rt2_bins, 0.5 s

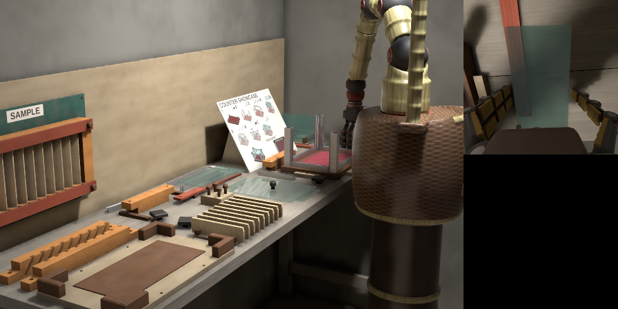R 342 -541 864, 0 4 -100, -14 -99 -4, 128. Base. Camera -363 2242 1556, 41 -88 -25, -91 -42 -1

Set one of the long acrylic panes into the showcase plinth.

0 128 128 123 128 128 128 85 128 128 128
